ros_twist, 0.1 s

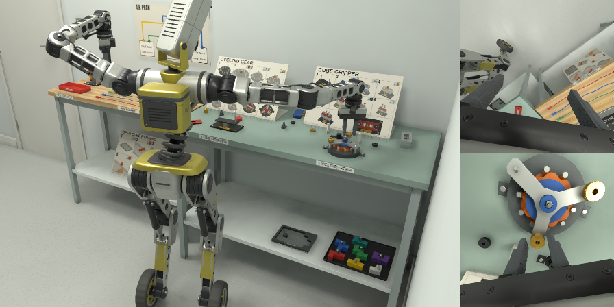R 303 -706 68, 0 0 -100, -22 97 0, 33. L 285 425 317, 0 0 -100, 91 41 0, 110. Base. Camera -1472 -601 778, 88 22 -43, 24 -97 0

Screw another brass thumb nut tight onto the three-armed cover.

right_twist: {linear: {x: 0.003, y: 0.000, z: -0.003}, angular: {x: 0.00, y: 0.00, z: 2.05}}
right_gripper: {position: 0.033}
left_twist: {linear: {x: 0.000, y: 0.000, z: 0.000}, angular: {x: 0.00, y: 0.00, z: 0.00}}
left_gripper: {position: 0.110}
cmd_vel: {linear: {x: 0.000, y: 0.000}, angular: {z: 0.00}}
